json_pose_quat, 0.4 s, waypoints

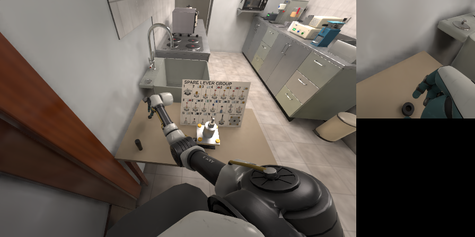R 681 -157 57, 3 38 -93, 99 -10 -1, 20, tips 15 22 124, 16 71 125, 6 44 74, -10 40 66, -21 39 60. Base. Head -29 46. Camera 90 -41 657, 57 -33 -75, -48 -88 3
{"arm": {"position": [0.681, -0.157, 0.057], "rotation": [0.131, -0.729, -0.657, -0.141], "gripper": 0.020, "thumb": [0.015, 0.022, 0.124], "index": [0.016, 0.071, 0.125], "middle": [0.006, 0.044, 0.074], "ring": [-0.010, 0.040, 0.066], "little": [-0.021, 0.039, 0.060]}, "base": [0.000, 0.000, 0.000], "head": [-0.499, 0.800]}

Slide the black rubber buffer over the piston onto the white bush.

{"arm": {"position": [0.691, -0.152, 0.052], "rotation": [0.128, -0.743, -0.641, -0.144], "thumb": [0.016, 0.023, 0.124], "index": [0.016, 0.070, 0.125], "little": [-0.021, 0.040, 0.060]}, "base": [0.000, 0.000, -0.001], "head": [-0.488, 0.802]}
